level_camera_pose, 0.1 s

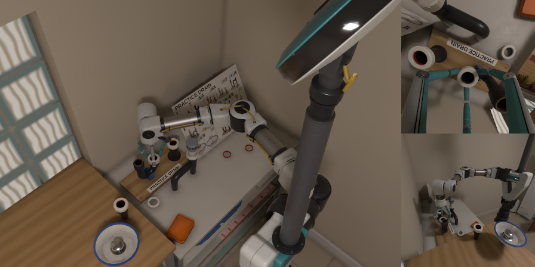R -204 1406 1014, 0 100 0, -76 0 -65, 47, tips 0 -29 198, 22 17 199, -29 12 199. Base. Camera 1522, 0 77 64, 100 0 0
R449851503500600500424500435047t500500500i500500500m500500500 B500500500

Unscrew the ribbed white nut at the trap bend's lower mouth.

R449851504500600500471500404032t500529491i467473484m545485483
